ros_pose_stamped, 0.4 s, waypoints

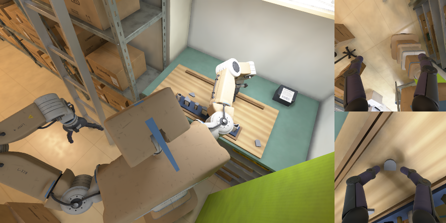R 270 -673 50, 0 1 -100, -94 34 0, 47, tips 0 -32 146, 0 32 146. L 318 258 255, 0 0 -100, 0 -100 0, 126, tips 0 75 146, 0 -74 147. Base. Camera -142 41 979, 47 -24 -85, -45 -89 0
right_pose: {position: {x: 0.2703, y: -0.6726, z: 0.0497}, orientation: {x: -0.575, y: 0.818, z: 0.003, w: 0.000}}
right_gripper: {position: 0.0467}
right_thumb: {thumb_x: 0.0000, thumb_y: -0.0317, thumb_z: 0.1457}
right_index: {index_x: 0.0000, index_y: 0.0316, index_z: 0.1464}
left_pose: {position: {x: 0.3176, y: 0.2583, z: 0.2549}, orientation: {x: 1.000, y: 0.001, z: -0.001, w: 0.000}}
left_gripper: {position: 0.1261}
left_thumb: {thumb_x: 0.0000, thumb_y: 0.0746, thumb_z: 0.1460}
left_index: {index_x: 0.0000, index_y: -0.0740, index_z: 0.1466}
base: {forward: 0.0000, left: 0.0000, turn_left: 0.000}

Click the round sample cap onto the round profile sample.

right_pose: {position: {x: 0.2711, y: -0.6713, z: 0.0365}, orientation: {x: -0.569, y: 0.823, z: 0.001, w: 0.004}}
right_gripper: {position: 0.0465}
right_thumb: {thumb_x: 0.0000, thumb_y: -0.0314, thumb_z: 0.1457}
right_index: {index_x: 0.0000, index_y: 0.0310, index_z: 0.1465}
left_pose: {position: {x: 0.3176, y: 0.2578, z: 0.2550}, orientation: {x: 1.000, y: 0.001, z: -0.001, w: 0.000}}
base: {forward: -0.0001, left: 0.0002, turn_left: 0.000}
